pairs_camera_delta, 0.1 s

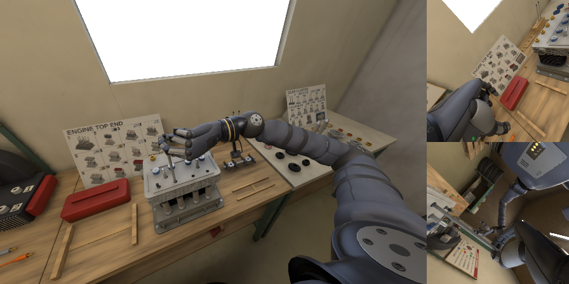R -118 -4 355, -96 -18 22, -28 62 -73, 3, tips 15 36 124, 24 54 126, 7 54 125, -10 43 56, -22 42 51. L -506 117 293, 0 78 62, -3 62 -78, 43, tips 15 -7 125, 15 -87 126, 6 -43 74, -10 -40 66, -21 -39 60. Base. Head -23 39. Camera 626, 0 -78 -63

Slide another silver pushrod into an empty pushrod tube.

R: position x=+0 y=+19 z=+15 rotation rx=+0.0 ry=+0.7 rz=-0.1 grip=-3 thumb thumb_x=+1 thumb_y=+13 thumb_z=-4 index index_x=-1 index_y=-5 index_z=-2 middle middle_x=-1 middle_y=-7 middle_z=-3 ring ring_x=+0 ring_y=-1 ring_z=+0 little little_x=+0 little_y=+0 little_z=+0 | L: position x=+0 y=+0 z=+0 grip=-1 thumb thumb_x=+0 thumb_y=+0 thumb_z=+0 index index_x=+0 index_y=+0 index_z=+0 middle middle_x=+0 middle_y=+0 middle_z=-1 ring ring_x=+0 ring_y=+1 ring_z=-1 little little_x=+0 little_y=+0 little_z=+0 | base forward=+0 left=+0 turn_left=+0.0 | head pan=+0.2 tilt=+0.1
